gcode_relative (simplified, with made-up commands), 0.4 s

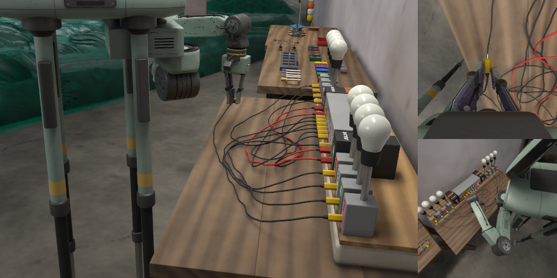R 447 112 112, 0 1 -100, 77 -64 -1, 14. Base. Camera -55 -1389 588, 25 90 -37, 97 -26 2

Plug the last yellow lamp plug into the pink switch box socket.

G91 G1 X15.7 Y-74.0 Z12.6 A0.0 B0.1 C-15.8 S0.4
